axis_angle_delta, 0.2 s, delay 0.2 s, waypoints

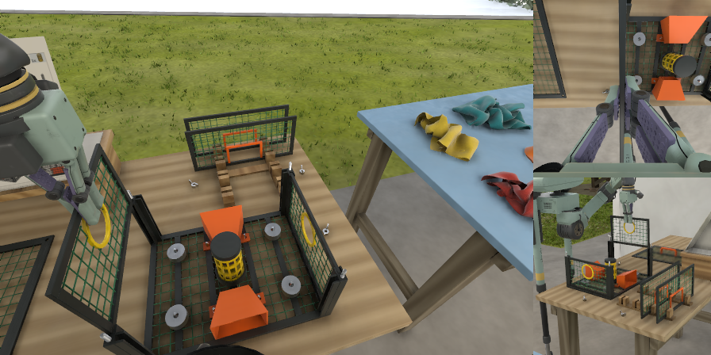R 528 99 289, 3 0 -100, -16 -99 0, 5. Base. Head -24 44. Camera 232 -33 550, 66 -29 -69, -41 -91 0

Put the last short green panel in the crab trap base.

position: 0.3 0.0 -0.8; rotation: 0.17 0.98 0.06 1.1; gripper: 0.0
base: 0.0 -0.1 0.0
head: -0.9 0.1
